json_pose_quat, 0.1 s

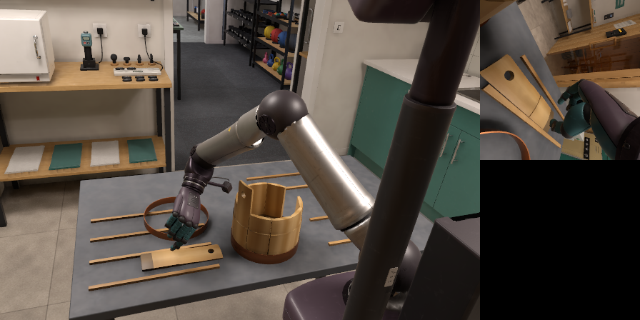R 420 361 67, -1 57 -82, -100 1 2, 21, tips 15 22 124, 16 72 125, 6 43 74, -10 41 66, -22 39 60. Base. Camera -364 478 729, 83 -30 -47, -31 -95 7
{"arm": {"position": [0.420, 0.361, 0.067], "rotation": [0.206, -0.668, 0.682, 0.217], "gripper": 0.021, "thumb": [0.015, 0.022, 0.124], "index": [0.016, 0.072, 0.125], "middle": [0.006, 0.043, 0.074], "ring": [-0.010, 0.041, 0.066], "little": [-0.022, 0.039, 0.060]}, "base": [0.000, 0.000, 0.000]}

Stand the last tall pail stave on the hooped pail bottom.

{"arm": {"position": [0.419, 0.363, 0.050], "rotation": [0.204, -0.674, 0.675, 0.220], "index": [0.015, 0.072, 0.125]}}
